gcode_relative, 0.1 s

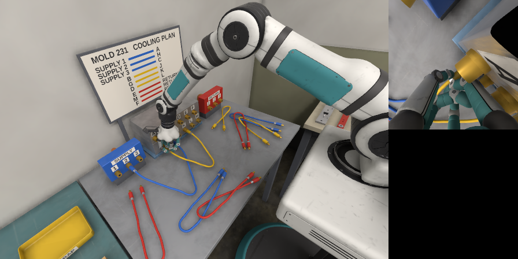R 692 130 56, 9 12 -99, -11 -99 -13, 13, tips 0 -10 147, -14 4 119, 9 15 150, -6 15 149, 20 7 91. Base. Camera 140 459 678, 57 -53 -63, -73 -68 -9

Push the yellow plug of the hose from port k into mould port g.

G91 G1 X2.8 Y-0.3 Z0.9 A-0.2 B-0.2 C0.1 S0.0
